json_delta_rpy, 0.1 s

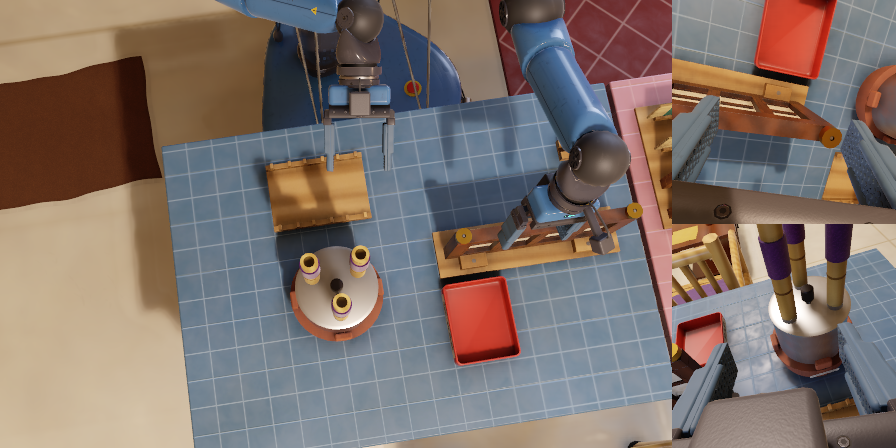R 400 -224 281, 80 -43 -42, -47 -88 0, 80. L 632 -31 266, 16 -28 -95, -29 -93 22, 94. Camera 697 -427 1485, -18 10 -98, 47 88 0

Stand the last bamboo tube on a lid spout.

{"done": true}
